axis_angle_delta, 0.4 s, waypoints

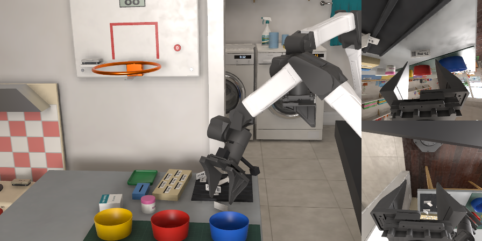R 267 -59 200, -4 -2 -100, -3 100 -2, 75. L 518 217 41, 34 58 -74, -86 51 0, 66. Camera 335 1395 603, 23 -93 -27, -97 -23 -3

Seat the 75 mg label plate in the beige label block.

left position: -0.2 -0.1 -1.9; rotation: 0.44 0.88 -0.18 0.7
